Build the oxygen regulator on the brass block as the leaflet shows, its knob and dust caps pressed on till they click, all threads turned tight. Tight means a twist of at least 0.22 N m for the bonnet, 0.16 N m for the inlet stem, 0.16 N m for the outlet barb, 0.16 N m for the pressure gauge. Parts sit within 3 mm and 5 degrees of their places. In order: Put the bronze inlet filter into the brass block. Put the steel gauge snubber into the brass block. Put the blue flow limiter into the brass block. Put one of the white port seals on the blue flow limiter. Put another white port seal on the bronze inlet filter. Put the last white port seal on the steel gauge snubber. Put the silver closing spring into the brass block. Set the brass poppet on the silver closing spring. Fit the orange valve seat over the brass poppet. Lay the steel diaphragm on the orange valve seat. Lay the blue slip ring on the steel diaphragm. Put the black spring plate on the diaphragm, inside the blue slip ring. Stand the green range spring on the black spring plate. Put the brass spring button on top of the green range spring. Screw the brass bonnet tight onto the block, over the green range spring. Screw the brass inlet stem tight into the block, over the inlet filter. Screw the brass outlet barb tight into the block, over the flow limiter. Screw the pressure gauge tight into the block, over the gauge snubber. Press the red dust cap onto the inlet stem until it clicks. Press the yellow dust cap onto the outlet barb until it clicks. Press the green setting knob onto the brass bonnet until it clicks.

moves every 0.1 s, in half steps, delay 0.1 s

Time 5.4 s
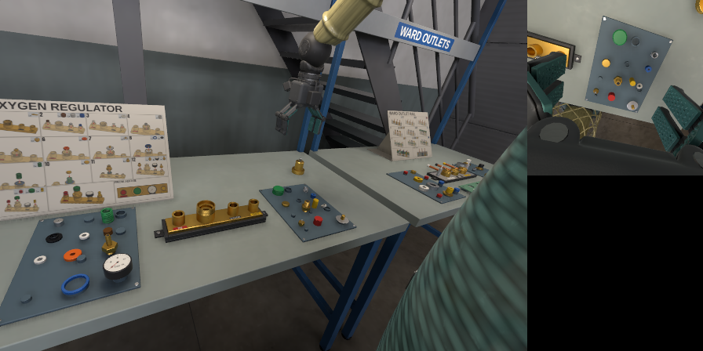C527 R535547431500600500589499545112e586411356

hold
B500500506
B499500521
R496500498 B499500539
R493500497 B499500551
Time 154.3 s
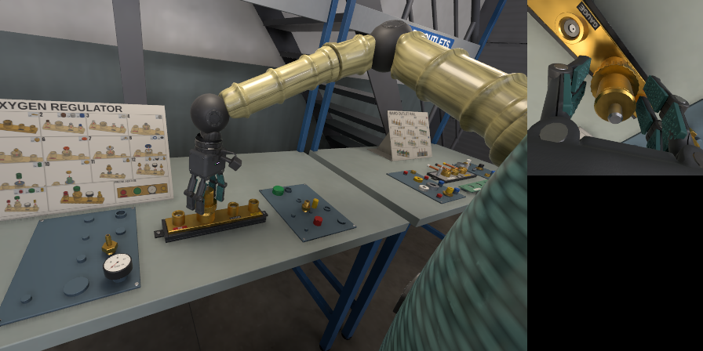C527 R475590385500600500460500408069e578483421

R501500497501422502500
R500500500500446500500e503514505
R498498501500474500500
R500500500
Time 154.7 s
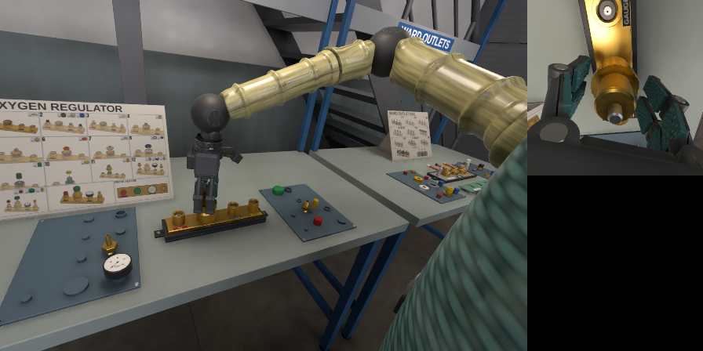C527 R475590385500600500510500400069e580486422

hold
hold
R499500498500500500475
hold
hold
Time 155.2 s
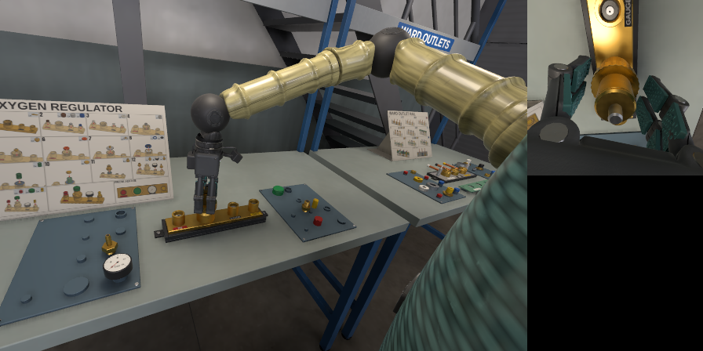C527 R475590385500600500510500401069e580486423

hold
hold
hold
R500500500500510500500
R500500500500530500500
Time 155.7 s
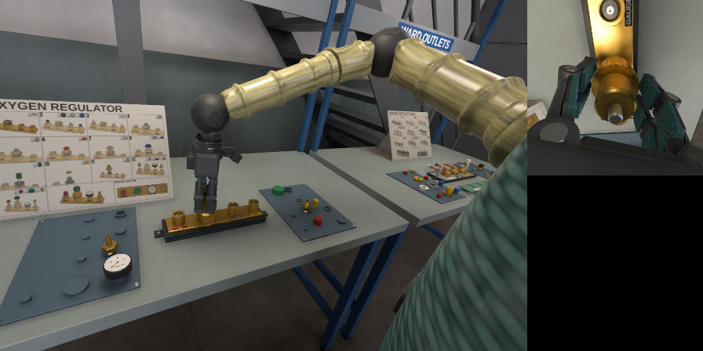C527 R475590385500600500511500401057e580486423

R500500500500556500500e498490497
R500500500499580498500e495490496
R500500500499596498500
R499500498499600498500e492480491
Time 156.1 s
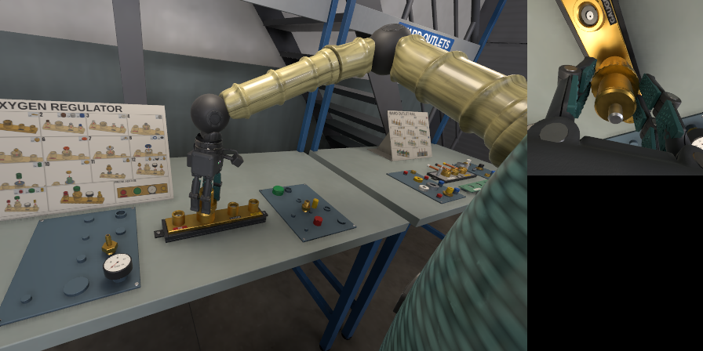C527 R475590385500600500472500404057e579484422

R501500497500602500500
R501500497500604500500e494480492
R501500497499606498500
R499500498497606499500e491478489
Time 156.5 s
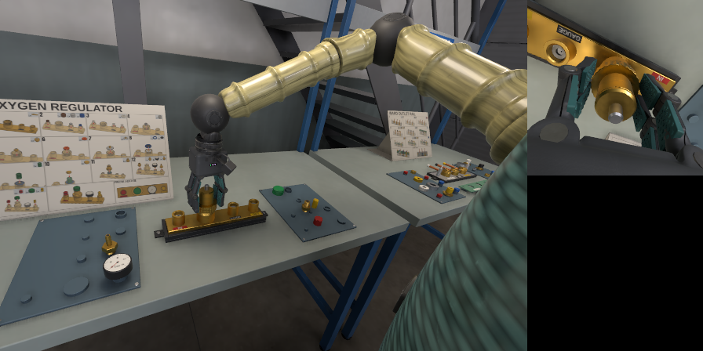C527 R475590385500600501419500442057e577479420

R499500498499606498500
R499500498500608500500e488472486
R499500498500608500500
R499500498499606498500e486472483
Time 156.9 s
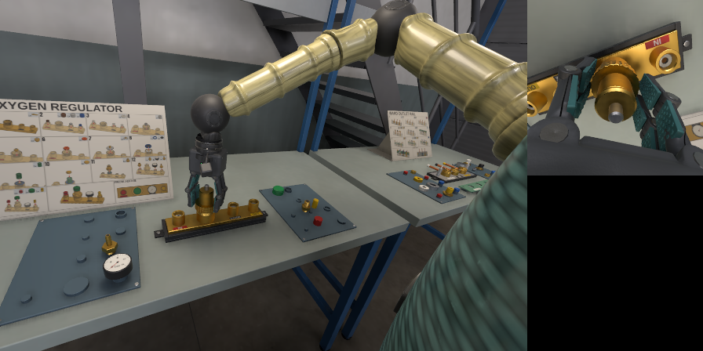C527 R475590385500600500404500527057e575474417

R499500498499606498500
R498500497499606498500e481468479
R498500497499608498500
R498500497499608498500e483468478
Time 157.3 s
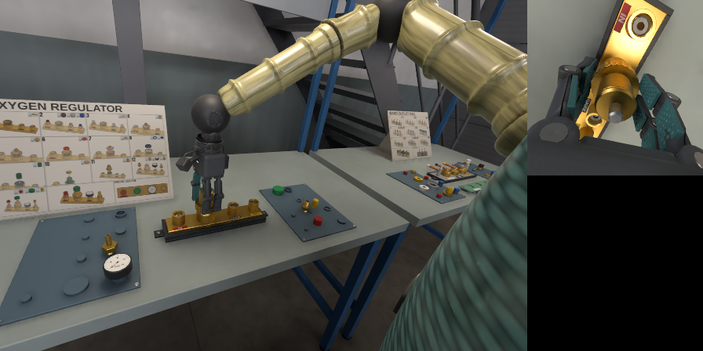C527 R475590385500600501452499588057e572466413

R499500498497606499500
R499500498497606499500
R498500497497610499500e472460465
R498500497499612498500
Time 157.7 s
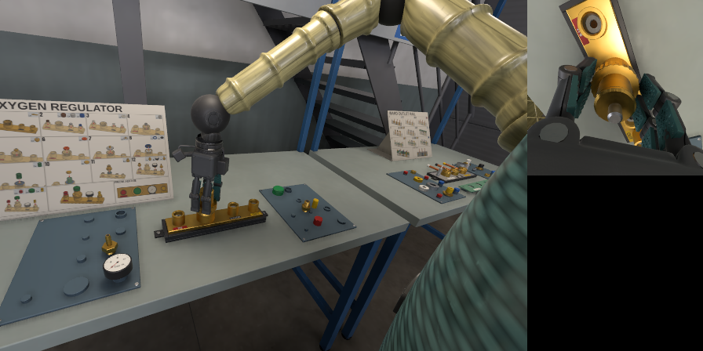C527 R475590386500600501529500596057e567458406

R498500497499612498500e470460458
R498500497499612498500
R498500497499612498500e463458448
R498502497499612498500
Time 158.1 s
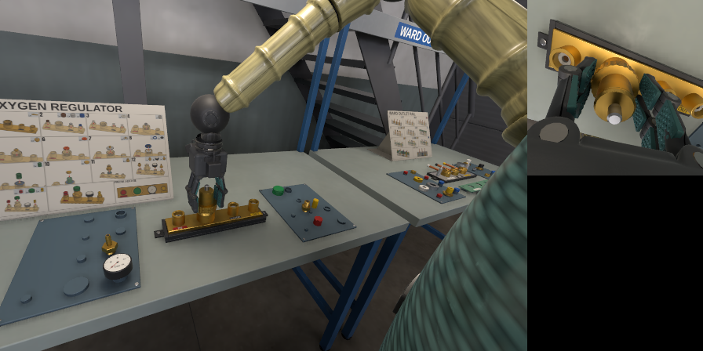C527 R475590386500600500591500542057e560449397

R498502497499612498500e458458439
R498502497499612498500
R498502497501612497500e452464431
R498502497501612497500
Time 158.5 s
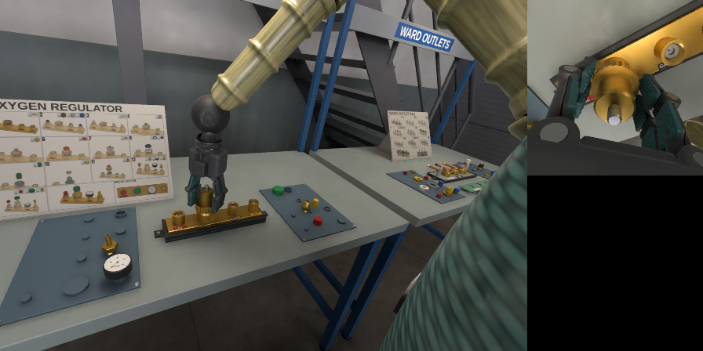C527 R475590386499600499592500461057e552440384

R499502498501612497500e454474430
R499502498499604498500
R499502498499582498500e453482428
R499502498499554498500
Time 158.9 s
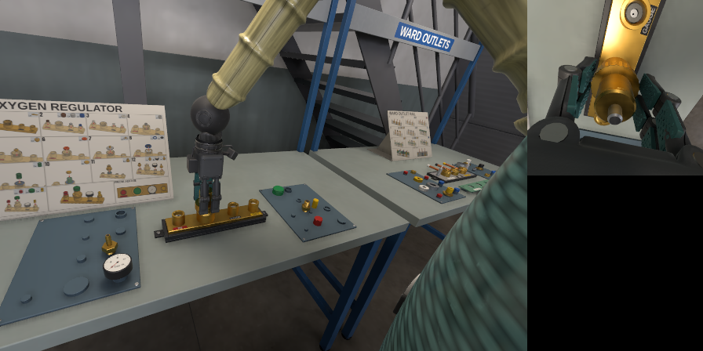C527 R475590386500600500535500406057e542434370

R499502498499526498500
hold
R499502498500500500500
hold
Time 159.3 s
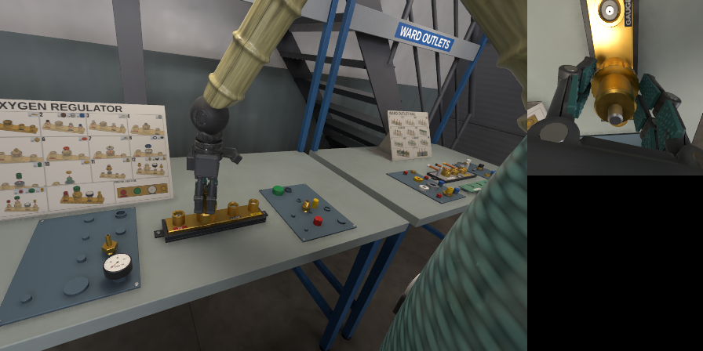C527 R475590386500600500510500400057e537432363

hold
R499502498500500500512
hold
hold
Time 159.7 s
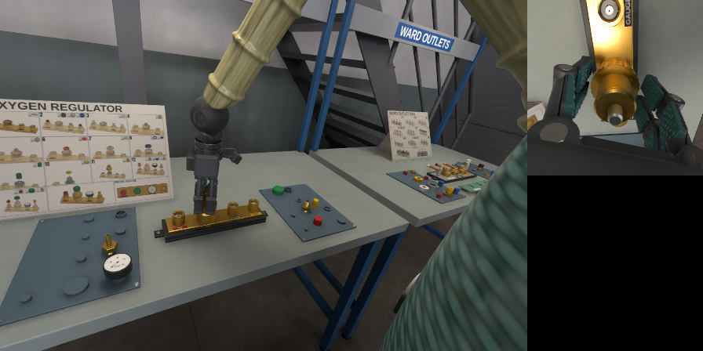C527 R475590386500600500510500400069e537433362

hold
R502498499500490500500
R502498499500468500500
R500498500500442500500
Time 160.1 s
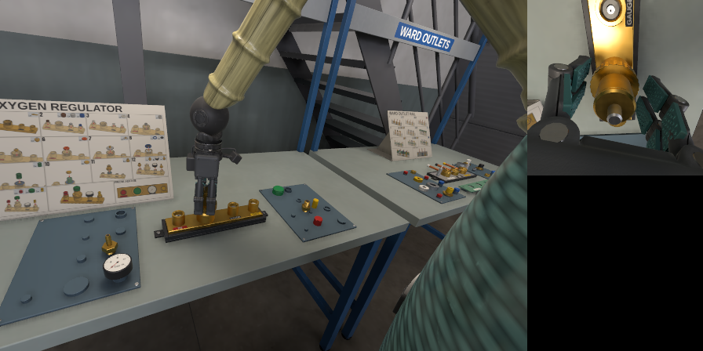C527 R475590385500600500515500401069e538433363

R500500500500414500500e535514556
R500500500500396500500
R500500500499390503500e547524572
R500498500501388502500e549530573
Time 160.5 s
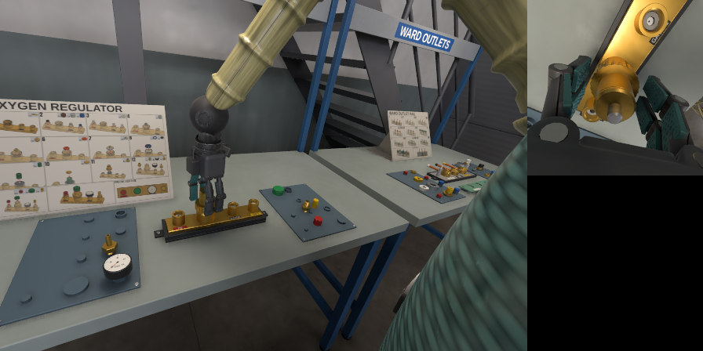C527 R475590385500600500566500424069e544435373

R499498498500388500500
R499500498500390500500
R500500500501390502500e544542567
R500500500501388502500
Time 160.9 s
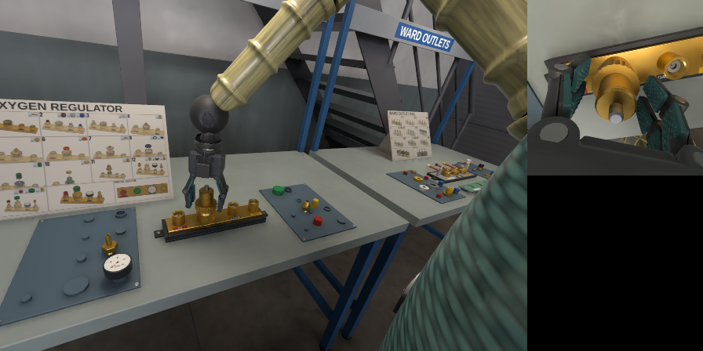C527 R475590385500600500600500508069e554442388

R500500500500388500500
R500500500500388500500e538548554
R499500498500388500500
R500502500500388500500e531550547
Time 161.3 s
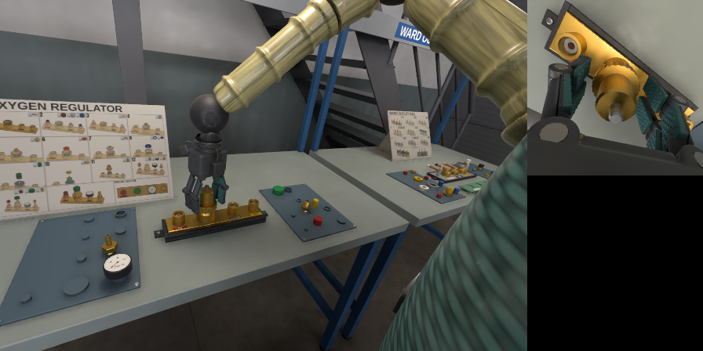C527 R475590385500600500560500580069e562452400

R500500500501388502500
R500500500501390502500e529544536
R501500497500392500500
R499500498500394500500e523542531
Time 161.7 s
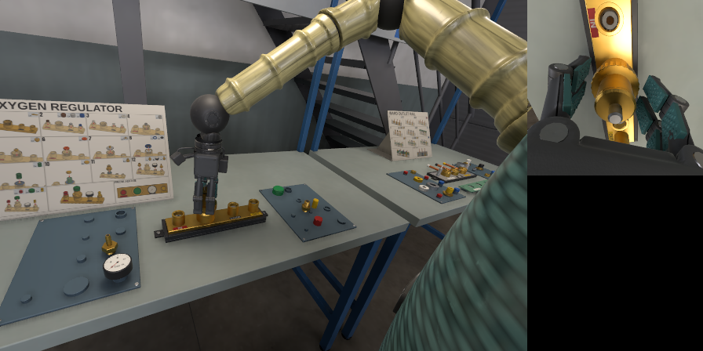C527 R475590385500600500482500598069e569461409

R499500498501394502500
R500500500501392502500e518536524
R500500500500394500500
R500500500500394500500e515534519
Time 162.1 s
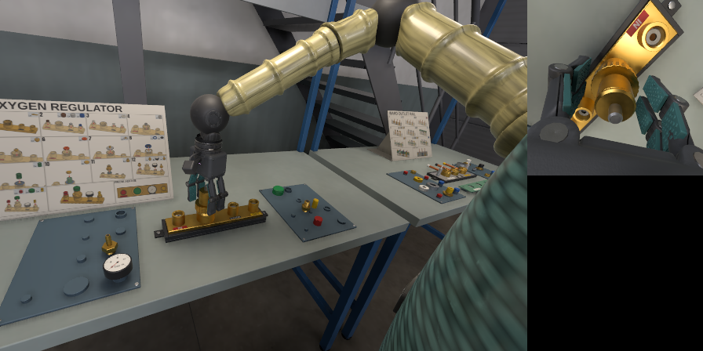C527 R475590385500600500417500555069e573469415

R500500500501394502500
R500500500501392502500e514534517
R499500498501392502500
R500502500500394500500e509528513
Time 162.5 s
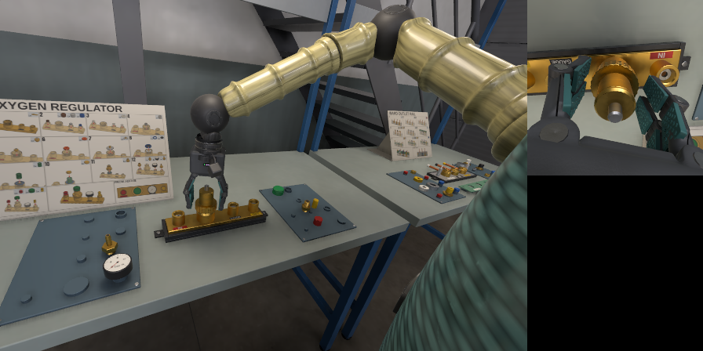C527 R475590385500600500401500489069e576476418

R500500500500396500500
R500500500501398502500e509524511
R499500498501398502500e509526511
R500500500500398500500
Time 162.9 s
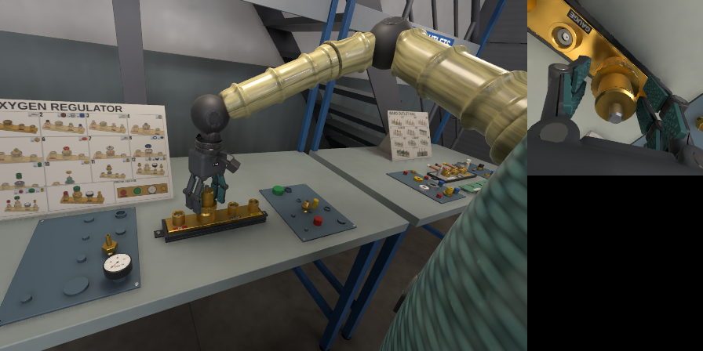C527 R475590385500600500445500417069e578482421

R500500500500406500500e507520507
R499500498501424502500
R502500499501450502500
R500498500500478500500
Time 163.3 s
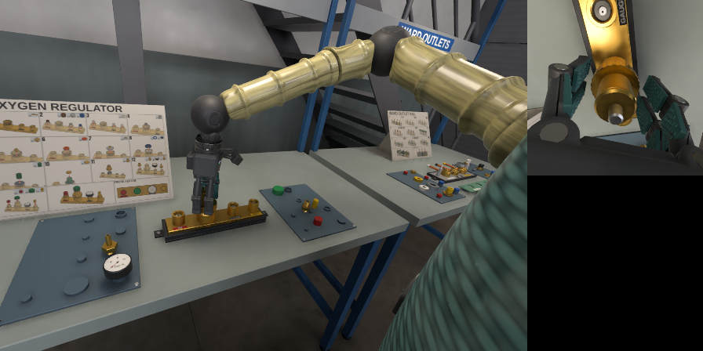C527 R475590385500600500505500400069e579486422

R499498498500494500500
hold
R500500500
hold
hold
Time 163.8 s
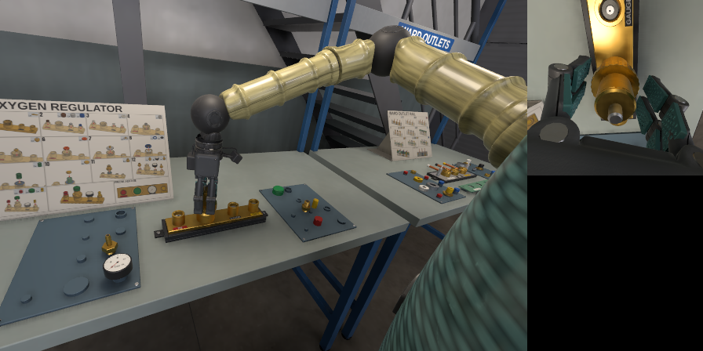C527 R475590385500600500511500401069e579486422

R500500500
hold
hold
R500500500500500500476
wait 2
